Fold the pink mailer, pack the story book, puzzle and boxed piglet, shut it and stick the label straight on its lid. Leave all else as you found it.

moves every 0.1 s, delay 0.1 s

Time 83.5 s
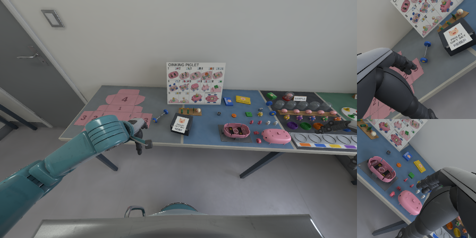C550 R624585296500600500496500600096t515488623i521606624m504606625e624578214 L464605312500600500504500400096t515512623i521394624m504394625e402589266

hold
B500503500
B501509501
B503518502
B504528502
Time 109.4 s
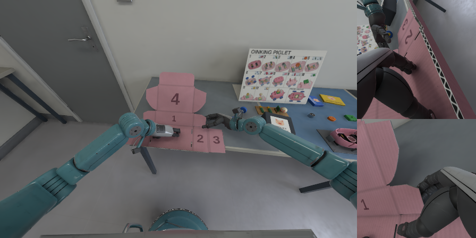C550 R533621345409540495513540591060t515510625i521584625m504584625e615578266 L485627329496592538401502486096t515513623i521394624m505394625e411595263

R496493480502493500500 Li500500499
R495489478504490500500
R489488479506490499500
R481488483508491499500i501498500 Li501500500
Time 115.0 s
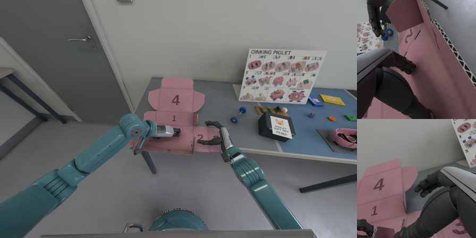C550 R532613326425544550544476587083t515497624i522595626m504595625e589607218 L485627330495592539402502483096t513512623i521393623m505394625e412596263

R536508479513500495500 Lt511494502i502495497
R537511475512500495500
R535512476512500495500
R529517482510501496500 Lt512493502
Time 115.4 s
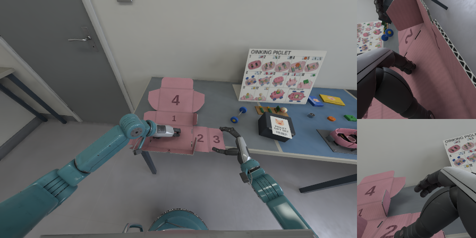C550 R548616318427539557541457581081t515499624i522595626m504595625e595601205 L485627330495592539402502483096t513513623i521393624m505394625e412596263

R522523488508501497500
R517528492506500497500
R513528496505500498500 L500512498498499499500t513492502
R506518507503500499500
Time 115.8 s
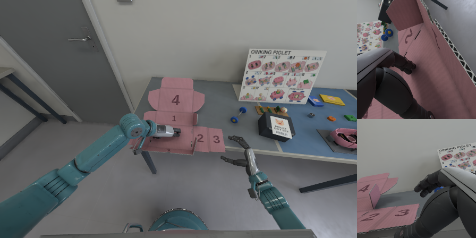C550 R557625312429535562539446575081t515499624i522595626m504595625e592600199 L485627330495592539401502483096t514513622i521393624m505394625e412596263

R499507518 Li502494497
R496502524
R497498523 Lt514492503
R498483516499499501500 Li502495497
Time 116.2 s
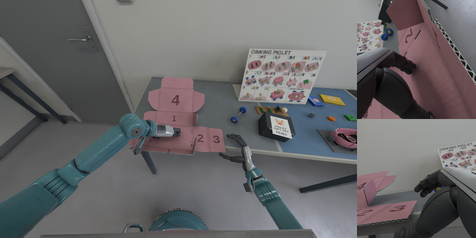C550 R557628319430534562539445574081t515499624i522595626m504595625e591603205 L485627330495592538402502483096t514513622i522392623m505394625e412596263

R498468508497498502500 Li502495497
R494461506495497504500 Lt514492503i502495497
R490461507494497505500
R484463510492496506500
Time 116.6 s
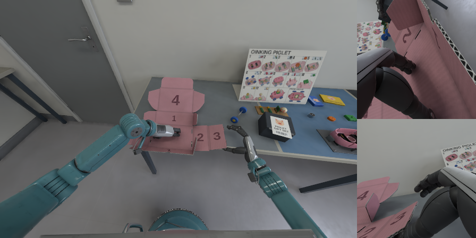C550 R555615323426534558538450578082t515498624i522595626m504595625e598601209 L485627330495592538402502483096t514512623i522392623m505394625e412596263

R478467511491496506500 Lt514492503
R474471512490495505500
R470474512490495505500t502501500e518494534
R466481512489495504500
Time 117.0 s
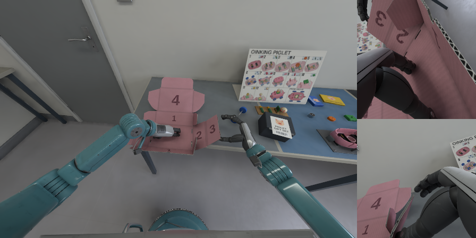C550 R545602327420536548536464586082t514498624i522595626m504595625e607597218 L485627330495592538402502483096t515512623i522392623m505394625e412596263

R463488512489495503500 Lt515492502i501496497
R461495512489495502500t502501501
R460499512489495501500
R460503512490495499500
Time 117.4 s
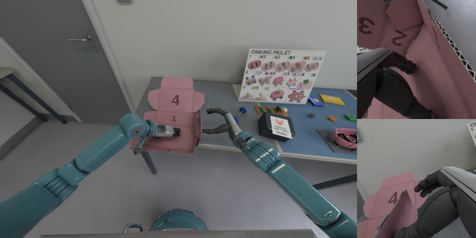C550 R526597331415540534530482594082t515498625i522595626m504595625e607598239 L485627330495592538402501483096t515513623i522392623m505394625e412596263

R461507512491494498500
R462513510492494498500
R465515508493495498500t501502500 Lt515491503i501496498
R478511505496497499500e487503516
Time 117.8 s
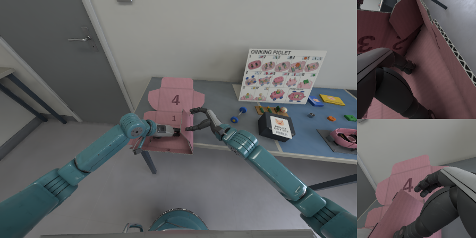C550 R512601334414546523522492597082t516498625i522595626m504595625e600600249 L485627330495592538401501483096t515513623i522392623m505394625e412596263

R491505503
hold
R500501501t500501500
hold
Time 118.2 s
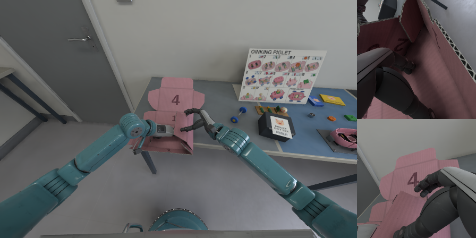C550 R508602334414547520520494598081t516498625i522595626m504595625e597601253 L485627330495592538402502483096t515512623i521392623m505394625e412596263

Lt515491502
Rt499501500
R510498502499498498500 Li501496498
R525493503498495496500 L500512497t515490502
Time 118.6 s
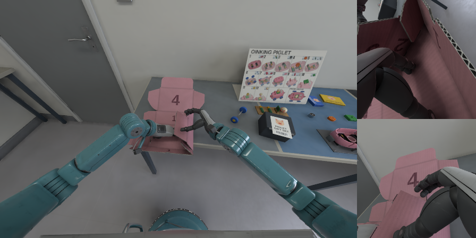C550 R509602334414548519519494598081t516499625i522595626m504595625e599599254 L485627330495592538402501483096t515513623i521392623m505394625e412596263

R536489504497494495500t498501500
R539488503496493494500
R538494504497491494500t499500500
R537503508498490495500 Lt515490503i501497498
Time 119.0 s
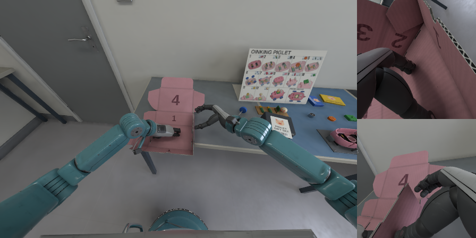C550 R523598335417555510510497599081t514499624i522595626m504595625e612588258 L485627330494592538401501483096t515513623i521392623m505394625e412596263

R537510510499488495500 Li501497498
R537514512499488495500t501499500 Li501497498
R531519513499488498500e505487505 L500501497498494496500
R520525514499488502500e490513505 L500484498496486492500t516490503
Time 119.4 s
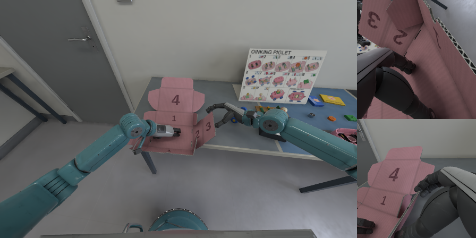C550 R540604340421561494491498600082t515498624i522595626m504595625e624569261 L485626329495593537402502480096t517511624i522392623m505394625e412596262

R511529513499488505500 L502469497495480488500i500498499
R506528513499488507500 L504461496495477487500t500499500i499500500
R498526515497490508500 L510468491495476487500t490507498i499501500
R489524520494492508500 L517478486495476487500t486509498
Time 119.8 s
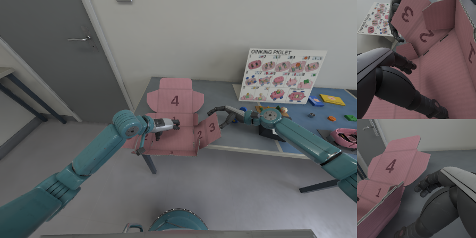C550 R543614344418554480476499597082t515498624i522595626m504595625e617578264 L486614327500595531412514454095t528504625i521394624m505393625e414598261

R482521522493493508500 L522486481495476488500
R480519521493494507500 L524491478495476488500
R478515515495496505500 L525494476495476488500e535517478
R476509507 L526494476495476488500t499501500e529511484
